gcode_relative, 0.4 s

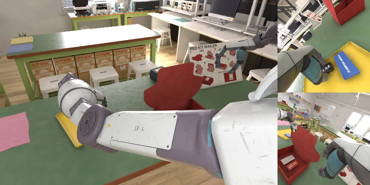R 613 -313 288, 12 22 -97, 95 25 18, 45, tips 21 25 153, 30 91 155, 5 91 155. L 922 279 27, 13 2 -99, -15 99 0, 28, tips 21 -33 153, 30 -81 154, 6 -82 154. Base. Camera 54 486 685, 75 -41 -53, -48 -88 -1

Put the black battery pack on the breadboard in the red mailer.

T1 G91 G1 X0.0 Y0.0 Z0.0 A0.0 B0.0 C0.0 S45.3
T2 G91 G1 X-28.5 Y-12.6 Z59.9 A-0.1 B-0.1 C-0.7 S13.3
